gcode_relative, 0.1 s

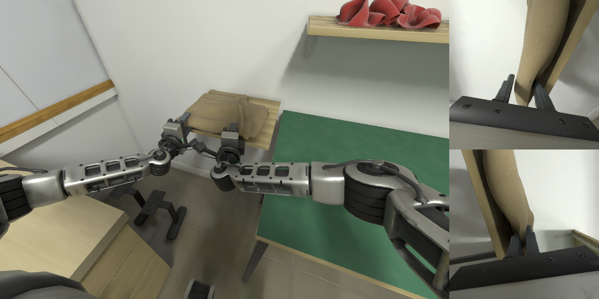R 579 104 869, 99 11 0, 0 0 100, 8. L 584 274 866, 100 1 0, 0 0 -100, 40. Base. Head 14 44. Camera 120 20 1214, 70 17 -69, 24 -97 0

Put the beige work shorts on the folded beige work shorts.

T1 G91 G1 X0.0 Y0.0 Z0.0 A0.0 B0.0 C0.0 S0.0
T2 G91 G1 X1.9 Y0.0 Z0.8 A0.0 B0.0 C0.0 S39.8
